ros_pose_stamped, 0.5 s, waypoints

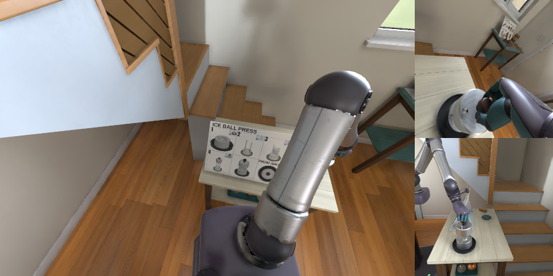R 422 -418 182, -2 2 -100, 46 -89 -3, 12, tips 15 26 124, 15 62 124, 7 45 62, -10 42 56, -22 42 51. Base. Camera 17 153 840, 60 1 -80, 2 -100 0
pose: {position: {x: 0.4223, y: -0.4184, z: 0.1820}, orientation: {x: -0.971, y: -0.238, z: 0.006, w: 0.014}}
gripper: {position: 0.0125}
thumb: {thumb_x: 0.0153, thumb_y: 0.0258, thumb_z: 0.1238}
index: {index_x: 0.0155, index_y: 0.0617, index_z: 0.1244}
middle: {middle_x: 0.0065, middle_y: 0.0448, middle_z: 0.0624}
ring: {ring_x: -0.0100, ring_y: 0.0423, ring_z: 0.0560}
little: {little_x: -0.0220, little_y: 0.0421, little_z: 0.0510}
base: {forward: 0.0000, left: 0.0000, turn_left: 0.000}

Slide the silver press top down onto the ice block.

pose: {position: {x: 0.4223, y: -0.4181, z: 0.1803}, orientation: {x: -0.971, y: -0.238, z: 0.006, w: 0.014}}
gripper: {position: 0.0230}
thumb: {thumb_x: 0.0152, thumb_y: 0.0178, thumb_z: 0.1238}
index: {index_x: 0.0154, index_y: 0.0715, index_z: 0.1246}
middle: {middle_x: 0.0065, middle_y: 0.0443, middle_z: 0.0649}
ring: {ring_x: -0.0098, ring_y: 0.0414, ring_z: 0.0581}
little: {little_x: -0.0218, little_y: 0.0411, little_z: 0.0524}
base: {forward: -0.0001, left: 0.0000, turn_left: 0.000}
